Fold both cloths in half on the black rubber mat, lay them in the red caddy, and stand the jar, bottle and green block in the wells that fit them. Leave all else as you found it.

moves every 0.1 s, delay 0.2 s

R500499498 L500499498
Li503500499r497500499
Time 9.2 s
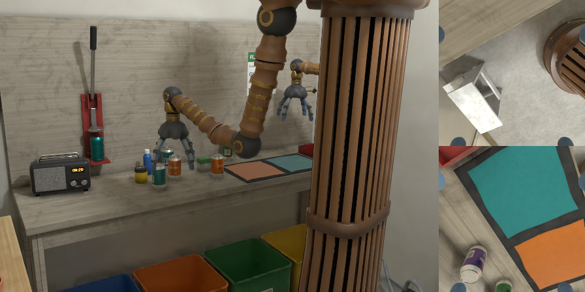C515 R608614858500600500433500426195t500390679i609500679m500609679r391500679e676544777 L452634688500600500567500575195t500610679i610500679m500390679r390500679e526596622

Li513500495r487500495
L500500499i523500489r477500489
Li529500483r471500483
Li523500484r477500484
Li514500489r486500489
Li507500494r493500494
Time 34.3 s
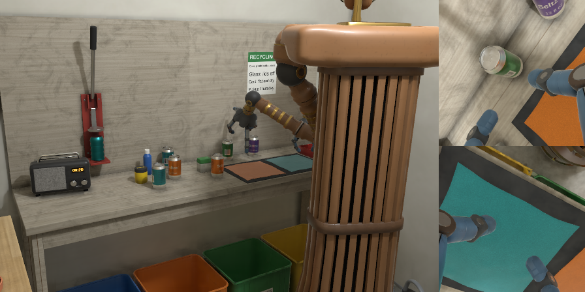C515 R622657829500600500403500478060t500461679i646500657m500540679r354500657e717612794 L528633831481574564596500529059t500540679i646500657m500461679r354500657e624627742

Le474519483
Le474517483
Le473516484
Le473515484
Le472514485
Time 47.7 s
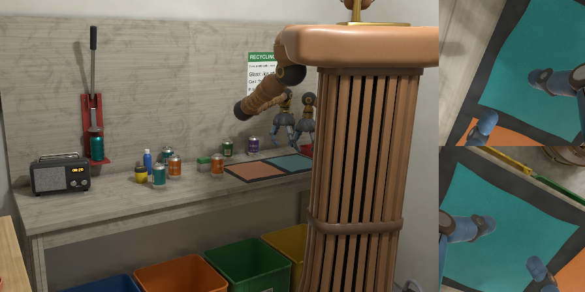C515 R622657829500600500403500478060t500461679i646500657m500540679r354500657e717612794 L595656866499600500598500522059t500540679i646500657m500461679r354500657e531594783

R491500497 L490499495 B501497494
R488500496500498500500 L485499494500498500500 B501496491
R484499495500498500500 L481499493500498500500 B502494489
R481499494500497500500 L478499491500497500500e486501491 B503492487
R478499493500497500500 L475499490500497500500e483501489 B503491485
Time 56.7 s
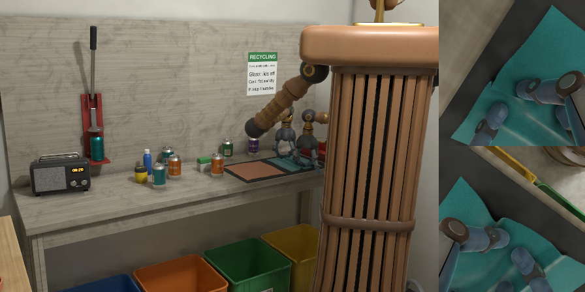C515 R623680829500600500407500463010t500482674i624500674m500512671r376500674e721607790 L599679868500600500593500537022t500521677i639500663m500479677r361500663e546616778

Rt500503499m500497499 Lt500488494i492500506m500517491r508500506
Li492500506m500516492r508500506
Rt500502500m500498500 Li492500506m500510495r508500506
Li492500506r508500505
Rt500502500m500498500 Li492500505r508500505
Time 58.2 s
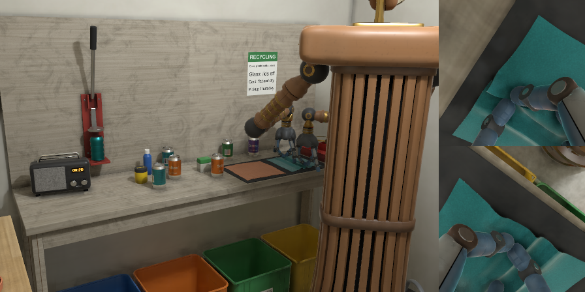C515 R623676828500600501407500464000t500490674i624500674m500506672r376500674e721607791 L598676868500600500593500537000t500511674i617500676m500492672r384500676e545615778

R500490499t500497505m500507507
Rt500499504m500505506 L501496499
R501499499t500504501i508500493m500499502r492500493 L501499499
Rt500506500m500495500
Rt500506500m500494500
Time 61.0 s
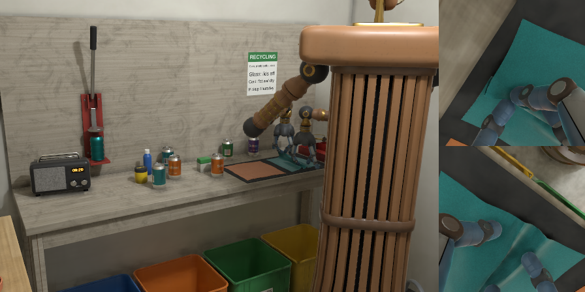C515 R619676827501600500407501463042t500469679i640500663m500531678r354500657e717606791 L596672866500600500593500537000t500511674i616500677m500492672r384500676e544615777

R501503498
hold
L501499499
hold
hold
Rt500505500m500495500
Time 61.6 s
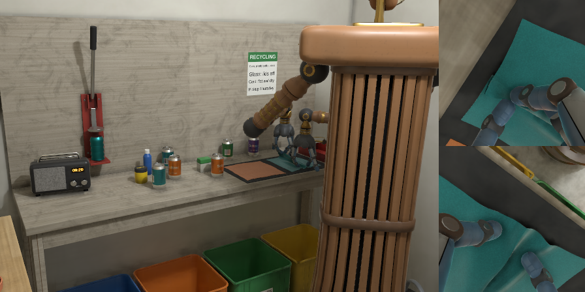C515 R619678827500600501407501463041t500470679i640500663m500531678r354500657e717607790 L596673866500600500593500537000t500511674i616500677m500492672r384500676e544615776

R500501498t500511500m500490500
R500502498t500512500m500489500
Rt500502499m500491500
Rt500507497i505500496m500493497r503500502
Rt500512494i501500499m500487493r506500506
Rt500516493i496500503m500484490r507500506
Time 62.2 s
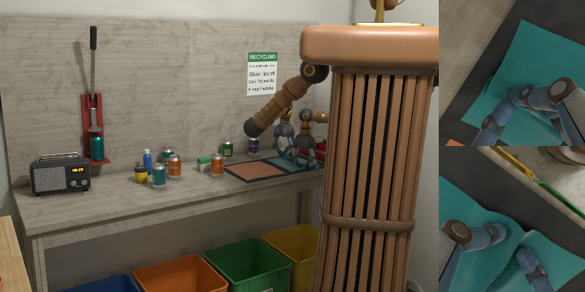C515 R620678827501600501407501464024t500476679i640500663m500520679r354500657e717607790 L596673866500600500593500537000t500511674i616500677m500492672r384500676e544615776

Rt500511495i492500506m500487493r508500506
Ri493500505m500494497r508500506
Ri496500502r508500506
R501499499t500504498i499500500m500495497r508500505
Rr508500505
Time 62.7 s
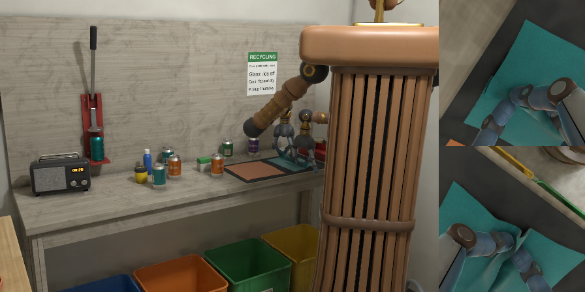C515 R619679827500600500407500463001t500489674i629500671m500509673r365500666e717607790 L596673866500600500593500537000t500511674i616500677m500492672r384500676e544615776

Ri504500498m500494497r508500505
Rr508500505
R501498499r509500505 L501498499
R502492499t500505498 L501495499
R504484499i499500500 L502492499
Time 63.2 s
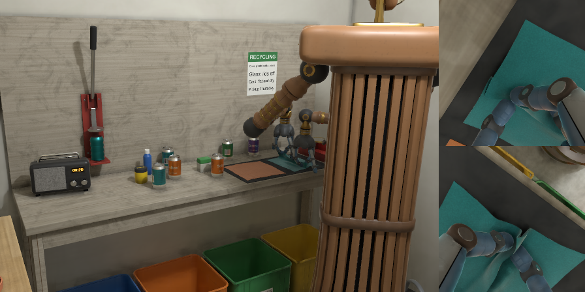C515 R619679827500600500407500463001t500489675i628500672m500509673r376500673e717607790 L596673866500600500593500537000t500511674i616500677m500492672r384500676e544615777

R504481500r504500501 L502491499
R504481500499499500500t500505497i497500501m500493496r503500501 L502491500
R504481500i495500503 L502491500
R504483500500500500500i494500503 L502491500
R502489499i494500503
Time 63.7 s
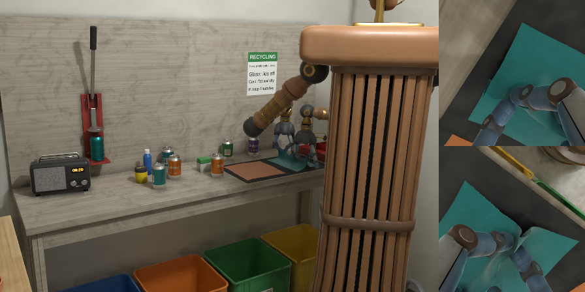C515 R620671827500600500407500463001t500489675i626500672m500509673r384500677e719605792 L596669867500600500593500537000t500511674i616500677m500492672r384500676e544614778

Rr501500500 L501497499
R501499499i496500502
Ri496500502
hold
hold
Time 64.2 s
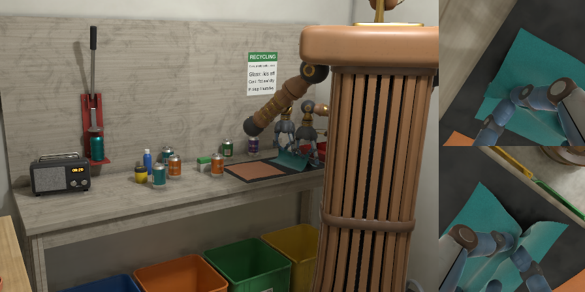C515 R621667827500600500407500463001t500489675i619500676m500509673r385500677e719604793 L597667867500600500593500537000t500511674i616500677m500492672r384500676e544614778

hold
Ri499500500
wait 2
R504484501e503491506 L504484501e498491509
R508468503 L509468503e498485517
R514461507 L514461506e502484522
R518463509 L518463508e506484526
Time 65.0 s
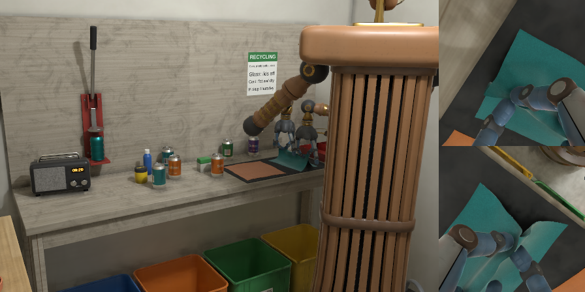C515 R622663828500600500407500463001t500489675i616500677m500509673r385500677e721601795 L597663868500600500593500537000t500511674i616500677m500492672r384500677e543610781

R523468513e516483511 L523467513e511483529
R525476514e521476514 L526476515e515484528
R520493511e517484509 L521494511e513492518
R512510506e507498501 L511510505500500499500e508501506
R500520498 L499519497e502508495
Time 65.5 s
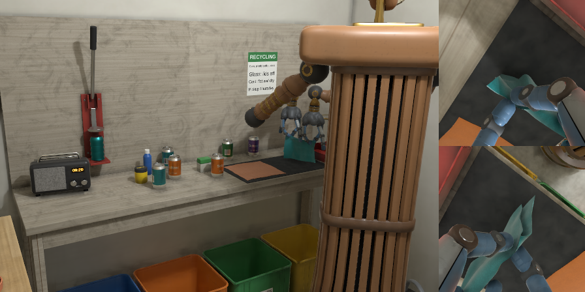C515 R633647835500600501407500463001t500489675i616500677m500509673r385500677e731593800 L609647874500600500593500537000t500511674i616500677m500492672r384500677e549603794

R491522493 L490522493e498510488
R486522489 L486522489e495511485
R484520488 L484520488
R483519488 L484519488
R484518488 L483518488
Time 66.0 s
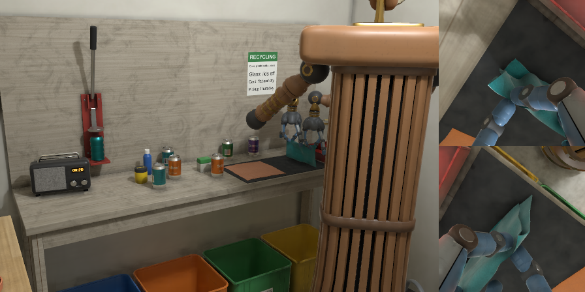C515 R630658833500600500407500463001t500489675i616500677m500509673r385500677e727598798 L605658872501600500593499537000t500511674i616500677m500492672r384500677e546609787

R484518487 L483518487
R483517487 L482517487
R482515487 L483515487e492504485
R482514488 L483513488
R483512488 L483511488m500505498
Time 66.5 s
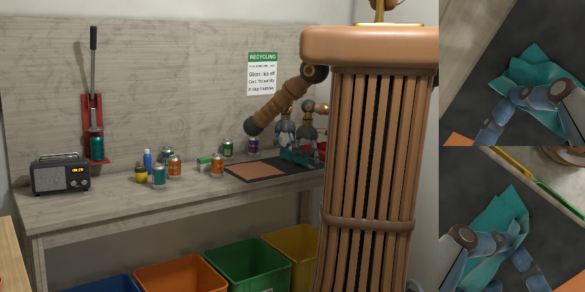C515 R620668827500600500407500463001t500489675i616500677m500509673r385500677e718601795 L595668866501600500593499537000t500511674i616500677m500492672r384500677e542614776

R484510487 L483510488
R485508488 L484508488
R486506490 L486506489t500495498m500505497
R492503494 L492503493
hold
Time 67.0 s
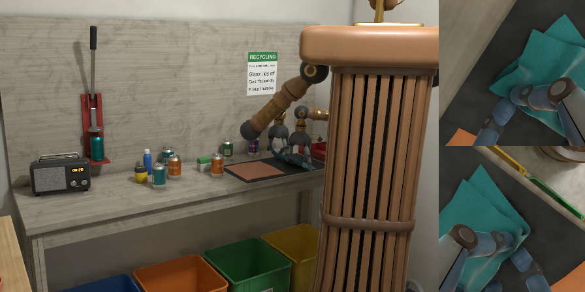C515 R610675821500600500407500463001t500489675i616500677m500509673r385500677e710603793 L586674860501600500593499537000t500512675i616500677m500493673r384500677e539617766

L502499499499500501500t500495497m500506497
hold
L501499499
Lt500494497
hold
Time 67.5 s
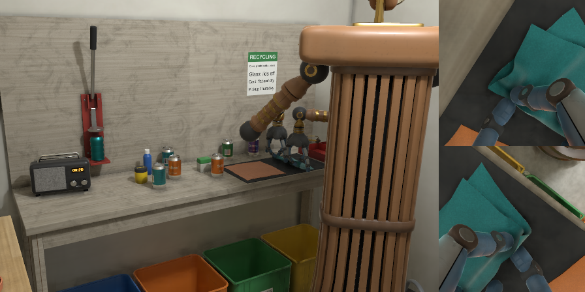C515 R609675820500600500407500463001t500489675i616500677m500509673r385500677e710603793 L585675859500600499593500537000t500511675i616500677m500493673r384500677e539617766

L500499499
L500499499m500507496
L500499499501500500500
hold
hold
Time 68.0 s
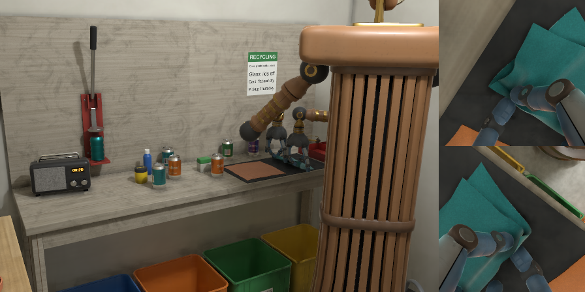C515 R609675820500600500407500463001t500489675i616500677m500509673r385500677e710603793 L584675859500600500593500537000t500511676i616500677m500493673r384500677e539617766

hold
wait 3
R501497498t500504498i502500499m500495497r498500500 L501497498t500495497i502500499m500505497r499500500
R501495498t500493501i512500494m500506501r489500495 L501495498t500506500i512500494m500493501r489500495
R501492499t500478503i524500486m500522505r481500490 L501491499t500521502i517500491m500476505r481500490e497494505
R501486499t500475503i522500486m500530506r475500484 L500486499t500525503i522500486m500468506r477500486
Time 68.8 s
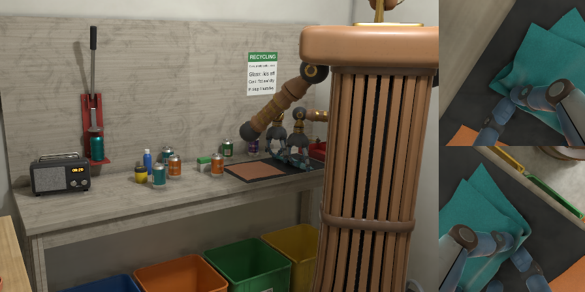C515 R609675820500600500407500463001t500489675i616500677m500509673r383500676e710603793 L584675859500600500593500537000t500511676i616500677m500493673r384500676e539618766

R500471499t500478503i516500489r479500485e500487509 L500471499t500522503i516500489r481500487
R499458498t500489501i511500491e498482512 L500457498i514500490r487500489
R492452493r494500495e490481511 L492452493500501500500r493500494e480476509
R481456486m500502500e479481509 L482456487499502500500i505500496e464461504
R468470479e467484504 L468469480499502500500i502500498e458460490
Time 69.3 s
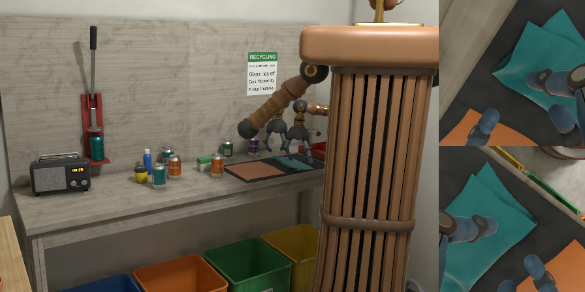C515 R608660820500600500407500463058t500461679i644500660m500538679r356500659e709597797 L584660859500600501593499537058t500539679i643500660m500462679r357500660e533611769

R458484473500501500500e459488497 L459484474499503499500e458463475
R454494470e455491493 L454494470499503499500e466475465
R454498469e455491490 L454497470499503500500e476487461
R455500470 L456499471499503500500e476483461
R456501471500500501500 L456500472500503500500e475475462
